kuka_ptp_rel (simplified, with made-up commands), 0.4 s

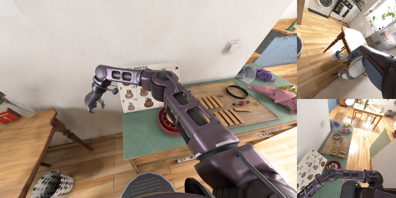R joints 89 -3 -94 58 125 -65 -72, 481 183 967, 7 7 -100, -53 85 2, 23, tips 13 15 105, 13 64 106, 6 36 62, -8 34 55, -18 33 50. Torso joints 660. Base. Camera 130 -16 1381, 67 -13 -74, -19 -98 0

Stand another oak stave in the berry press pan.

PTP_REL {A1 1.73, A2 11.88, A3 -2.38, A4 15.78, A5 -4.41, A6 9.49, A7 13.98}
GRIP(23.0)
